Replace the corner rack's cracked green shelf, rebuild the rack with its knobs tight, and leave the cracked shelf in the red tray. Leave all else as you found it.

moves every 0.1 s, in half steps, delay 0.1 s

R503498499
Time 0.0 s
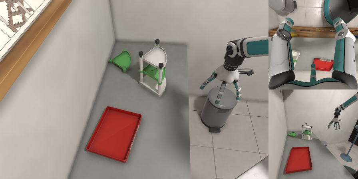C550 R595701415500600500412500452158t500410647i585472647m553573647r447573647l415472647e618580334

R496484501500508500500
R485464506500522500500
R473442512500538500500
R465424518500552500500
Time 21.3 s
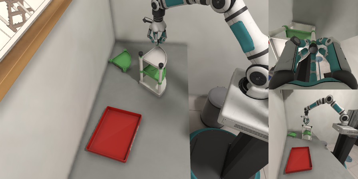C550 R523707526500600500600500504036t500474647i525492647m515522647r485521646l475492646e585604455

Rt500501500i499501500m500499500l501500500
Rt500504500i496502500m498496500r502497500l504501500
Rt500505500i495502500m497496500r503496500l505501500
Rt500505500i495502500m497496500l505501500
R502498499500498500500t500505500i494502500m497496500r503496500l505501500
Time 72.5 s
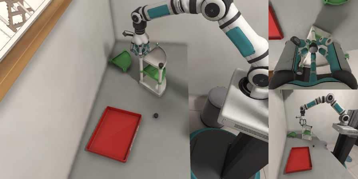C550 R495706497500600500596500528036t500474647i525492646m515521646r485521646l475492647e573605443

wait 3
R503500501
hold
hold
R502498499t500501500r499500501l501500500
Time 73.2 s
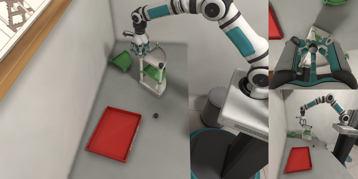C550 R495707497500600500596500528036t500474647i525492646m515521646r485521646l475492647e573605443

Rt500505500i496501500m498497500r501497501l504502500
R502498499500498500500t500505500m497497500r502496500l505502500
R503498501500492500500t500506500i495501500m497496500r503496500l505502500
R503498501500456500500t500505500i495501500m497496500r504496500l505502500
R503498501500418500500t500500499i495502500m497496500r503496500l501500500
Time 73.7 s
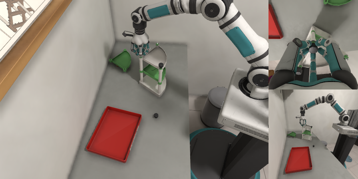C550 R495707497500600500594500535028t500479647i521493647m513518647r487518647l479493647e573605443

R504498500498400501500t500504498i497501498m498497498r503496497l506502497
R504498500498396501500t500509495i491503494m494492494r507491493l512505493
R503498501500396500500t500513494i485504491m491487491r510488491l517507490
R503496501500396500500m491487491r510488491
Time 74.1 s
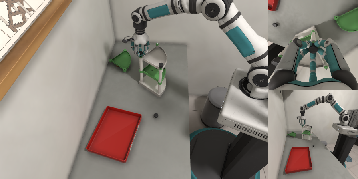C550 R495707497500600500546500589024t500480646i519494646m512517646r488516646l481493646e573605443

R503496501500396500500t500512494r510488492
R503496501500396500500
R503496501500396500500
R503496501500396500500
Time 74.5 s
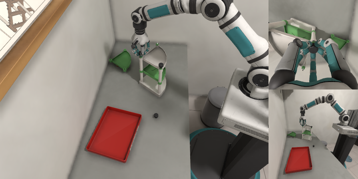C550 R496707497500600500470500595024t500481646i519494646m512516646r488516646l482494646e573605443

R503496501500396500500
R503496501500396500500
R503496501500396500500
R502496499500396500500
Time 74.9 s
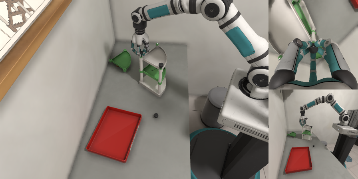C550 R496707497500600500412500547024t500481646i519494646m512516646r488516646l482494646e573605443

R502496499500396500500
R502496499500396500500
R502496499500396500500i485503492m492486492l515507491
R502496499500398500500
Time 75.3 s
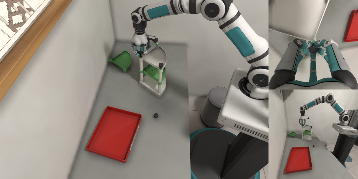C550 R496707497501600500404501471024t500481646i519494646m512516646r488516646l482494646e573605443

R502494499498398501500
R502494499498396501500
R502494499500396500500
R502494499500396500500
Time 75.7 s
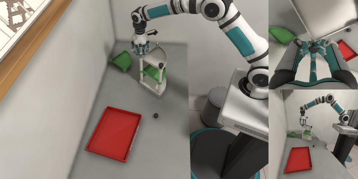C550 R495707497500600500443500418024t500481646i519494646m512516646r488516646l482494646e573605443

R502494499500396500500
R504498500500396500500
R504500500500398500500
R503500501500428500500
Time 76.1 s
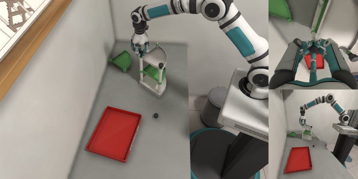C550 R495706497500600500527500404024t500481646i519493646m512516646r489516646l482494646e573605443

R503498501500468500500
Ri486503493m491487492r508488492l514505492
Rt500508496i490502495m494491494r506492495l510504494
Rl510504495
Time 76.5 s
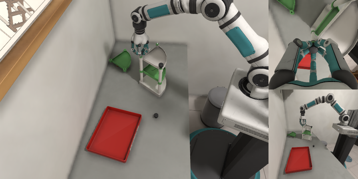C550 R495706497501600500549500413024t500481646i519493646m512516646r488516646l482494646e573605443

R502496499
R502492499i490502495r506491495
hold
hold
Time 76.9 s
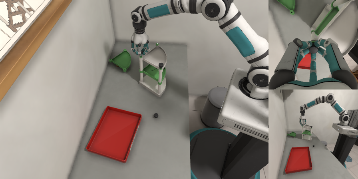C550 R495706497501600500549500413024t500481646i519493646m513516646r488516646l481494646e573605443

hold
R503486501
R503476501
R503470501
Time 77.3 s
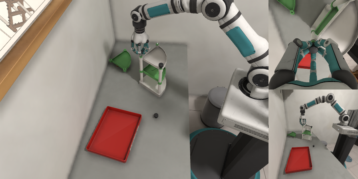C550 R495705497501600500549500413024t500481646i519493646m513516646r488516646l481494646e573604442

R504470495500502500500
R514468479500516500500
R522466457500530500500
R538470426500540500500m493491495r505491495l511503495
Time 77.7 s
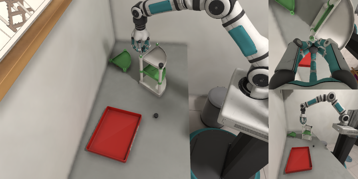C550 R497697494500600500541500409024t500481646i519493646m513516646r488516646l481494646e575601440

R550480401500548500500t500510495i489503494m492490493r506490494l512503493
R556490391500552500500t500511494i487504493m491488492r507488493l514504492
R555494390498550501500t500512494i486504492m491487491r509487492l516505491
R555500390498550501500m491487492
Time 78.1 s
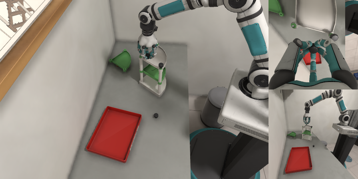C550 R507694473500600501507501400024t500481646i519494646m512516646r488516646l482494646e586589429

R555508390500552500500l515505492
R551530396499552498500
R549552404497550499500
R543572414497550499500
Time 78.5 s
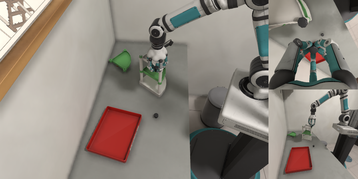C550 R518699449500600501469501405024t500481646i519494646m512516645r488516646l482494646e596581418

R540582422498550501500
R536592431498550501500
R534600439498550501500
R530606446500550500500
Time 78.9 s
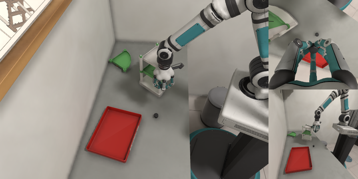C550 R525718433500600500436500423024t500481646i519494646m512516645r488516646l482494646e594581414

R528606451500550500500
R525608453498550501500
R526608455498550501500
R526608455498550501500
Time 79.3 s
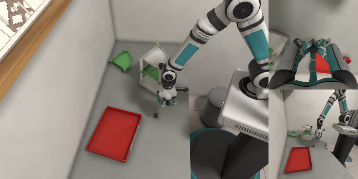C550 R530739423501600500414501448024t500481646i519494646m512516645r488516646l482494646e580588413

R523606458499550503500
R519596467501544502500
R515582476500536500500t501512494i486503493
R510562485498528501500
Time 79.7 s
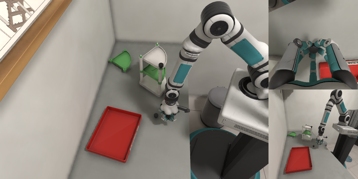C550 R534762414501600500402501482024t500481646i519494646m512516645r488516646l482494646e564602411

R505546493499520503500
R504532498
R503520501500502500500t501508496i491501496m494491495r506492495l510504495
R503508501t501508496
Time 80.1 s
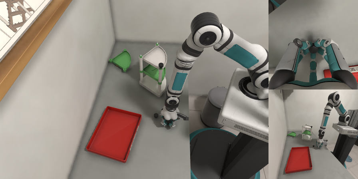C550 R535774412500600500400500497024t500481646i519494646m512516645r488516646l482494646e556611410

R503502501t501508496
Rt501510495i489502495m493489494r507490494l512504494
Rt501511495i487502494m492488493r508488493l514505493
R503498501t501512494i486503493m491486492r509487492l515505492
Rt501512494
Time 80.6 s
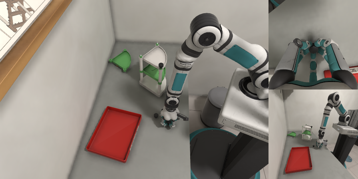C550 R535774412500600500400500497024t500481646i519493646m512516646r488516646l482494646e556612410

Rt501512494m491487492
hold
Rt501510495i488503494m492489493r507489494l513505493
R503500501t500504498i495501498m497495498r503495498l506502498
R503502501t500499500i501500500m501500500r500501500l499500500
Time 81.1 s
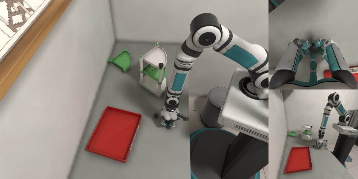C550 R535774412500600500400500497024t500481646i519493646m512516646r488516646l482494646e556612410

hold
Rt500499500m500501500r500500499
Ri501500500m500501500r499500500l499500500
Rt500498500i502499500m501502500r498502500l498499500
Rt500493500i506498500m504505500r496505500l493498500
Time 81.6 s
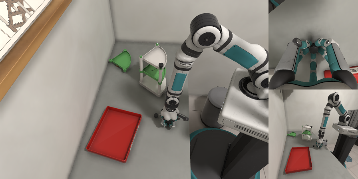C550 R535775412500600500400500497028t500479647i521493646m514518646r487518646l480494647e556612410

R500498500i506498500m504505500r496506500
R500478500i504499500m502504500r498504500
R503454501500502500500m500501500l498499500
R502442504500518500500
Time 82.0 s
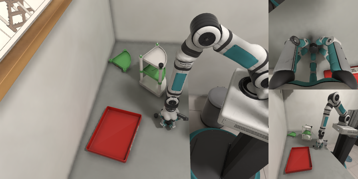C550 R535773412501600500400501497040t500472647i526491646m517523646r484523646l474492647e556611410

R501442506500540500500
R499432514500562500500
R495418525500580500500
R495408534500588500500
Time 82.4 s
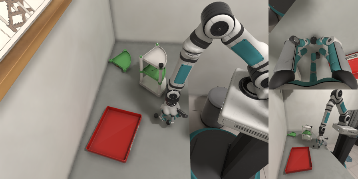C550 R535760413500600500403500525040t500472647i527491646m516523646r484523646l473491647e565600410

R495406539500592500500
R496408540500592500500
R495410541500592500500
R493410542500592500500
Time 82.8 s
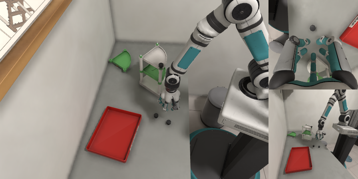C550 R534740421500600500440500580040t500472647i527491646m516522646r484523646l473491647e581588413

R491408543500592500500
R493410547502592499500
R493414551501592497500
R491418557500592500500
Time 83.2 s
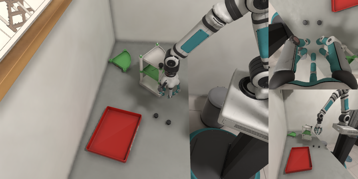C550 R532723429499600500497500600040t500472647i527491646m516522646r484523646l473491647e596580413

R490422562500592500500
R490428566500592500500
R488434572500592500500
R486448577502590499500
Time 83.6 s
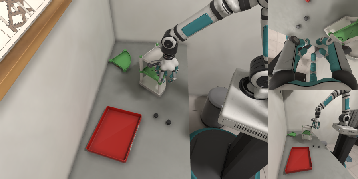C550 R529704444499600500568501573040t500472647i527491646m516522646r484523646l473491647e604578414

R487460582502586499500
R488472576500578500500
R490478566500566500500
R491486552502550499500
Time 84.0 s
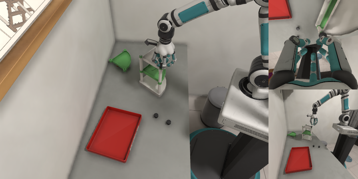C550 R526695460500600500598500518040t500472647i527491646m516522646r484523646l473491647e602579419

R495490537502536499500
R499494519501520502500
hold
R503498501
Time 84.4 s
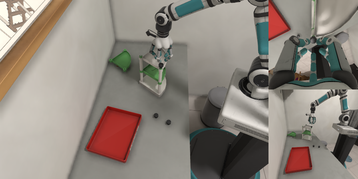C550 R525693469500600500599500490040t500472647i527491646m516522646r484523646l473491647e600580422

hold
hold
hold
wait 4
R503518501
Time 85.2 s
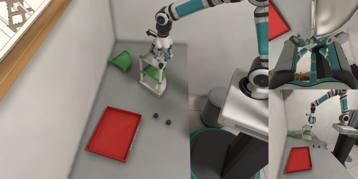C550 R525693469500600500599500489040t500472647i527491646m516522646r484523646l473491647e600580422

R503540501
R503552501
R503550501
R504542498500500500500
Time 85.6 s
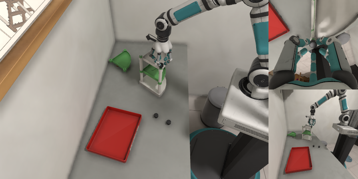C550 R525701469500600500599500489040t500472647i527491646m516522646r484523646l473491647e597582424

R504530498
R503514501
R503504501
hold
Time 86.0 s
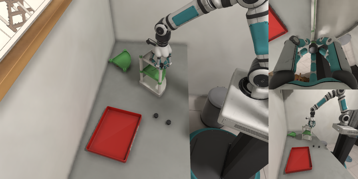C550 R525707469500600500599500489040t500472647i527491646m516522646r484523646l473491647e594583426

hold
Rt500502500r500499501l501501500
Rt500506500i496501501m497497501r502496501l505502500
Rt500506500i493502500m495494500r504494500l508503500
Rt500505500i490503500m496494500r503495500l505501500
Rt500505500i495502500m497495500r503495500l505501500
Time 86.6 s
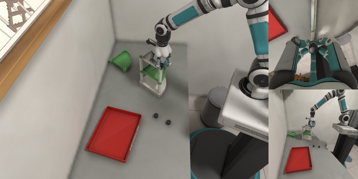C550 R525707469500600500599500489033t500477647i524492647m514520647r485520647l477493647e594583426

Rt500503500m499498500r502497500l502501500
Rt500504497i494502496m496494496r504495496l507502496
Rt500508495i489504493m493490493r507490493l512504493
Rt500510494i486505491m491487491r509488491l514505491
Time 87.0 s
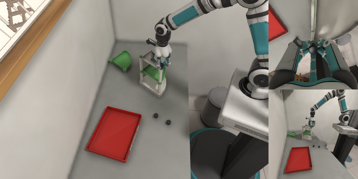C550 R525707469500600500599500489026t500480647i520494647m512517647r488517647l480494647e594583426

Ri487504493r508489493l513504493
Rm492488493
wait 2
R503496501500456500500
R503496501500414500500
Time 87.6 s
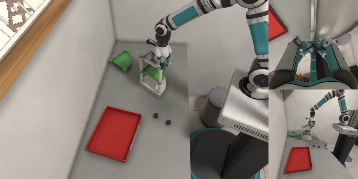C550 R525707469500600500599500489024t500480646i519494646m512516646r488516646l481494646e594583426

R503496501500398500500i487504493r509490493l513505493
R503496501500396500500t500510494i485505491m491486491r510488491l516506491
R503496501500396500500t500512493i482505490m490484489r512486490l518507489
R503496501500396500500t500513493i482506489m489483488r512485489l519507489
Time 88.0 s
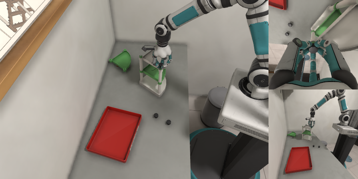C550 R525707469500600500577500564024t500481645i519494646m511516646r488516646l482494646e594583426

R501496502500396500500
R501496502498396501500
R501496502498396501500
R501496502500396500500
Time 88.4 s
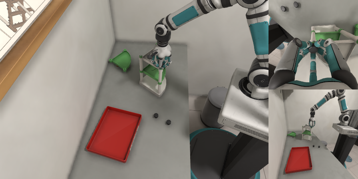C550 R525707469500600500510500599023t500481645i518494645m511516646r488516646l482494646e594583426

R501496502500396500500
R501496502500396500500
R503496501500396500500
R503496501500396500500
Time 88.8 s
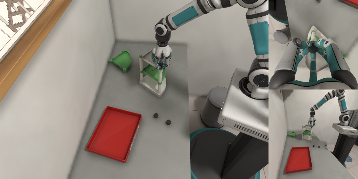C550 R525707469500600500445500584023t500481645i519494645m511516646r488516645l482494646e594583426

R501496502500396500500
R501496502500396500500
R503496501498396501500
R503496501498396501500
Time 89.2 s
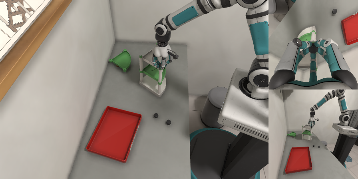C550 R525707469501600500401501511023t500481646i519494646m511516646r488516645l482494646e594583426

R503496501500396500500
R502496499501396502500
R502496499500396500500
R503496501500396500500
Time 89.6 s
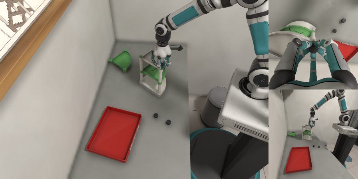C550 R525707469500600500421500438023t500481645i519494646m511516646r488516645l482494646e594583426

R503496501500396500500
R503496501500396500500
R503496501500396500500
R503496501500396500500
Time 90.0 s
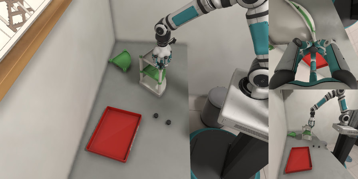C550 R525707469500600500478500402023t500481645i519494646m511516646r488516645l482494646e594583426

R503496501500396500500
R503496501500414500500
R503496501500456500500
hold
